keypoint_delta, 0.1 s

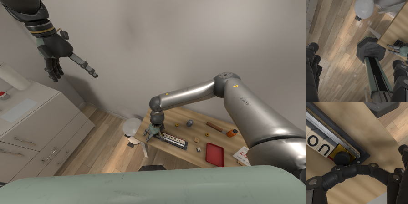R 25 690 262, 1 100 1, -91 1 -42, 0, tips 0 -8 127, 23 79 144, 0 4 129, -23 78 145. L -318 265 345, 0 100 0, 100 0 4, 126, tips 0 76 145, 23 -74 147, 0 -74 147, -23 -74 147. Base. Camera 728, 0 79 61, 100 0 0

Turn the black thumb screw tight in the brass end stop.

R533503511500501498500501498t500501499i500493503m500495497r500493503 L502500500499500500499499500 B500500500
